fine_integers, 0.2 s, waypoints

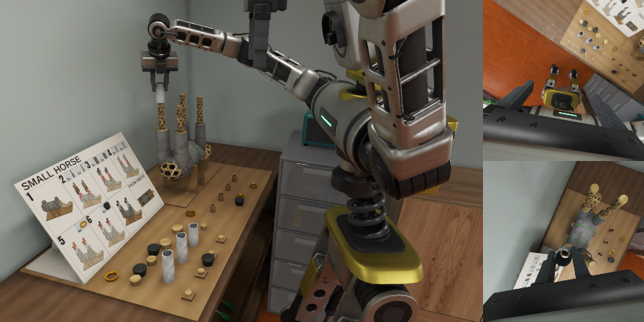R 547 -472 418, 11 -36 -93, -95 -30 0, 29. L 274 56 582, 0 0 -100, 0 -100 0, 110. Base. Camera 333 674 648, -6 -92 -40, -100 5 3
54749,-47198,41778,23193,-17072,4503,2901,27376,5591,58191,31399,8,-1,11000,0,0,0

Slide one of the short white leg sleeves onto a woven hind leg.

54784,-47151,40548,23140,-17023,4518,2596,27381,5578,58190,31401,7,-1,11000,1,0,1
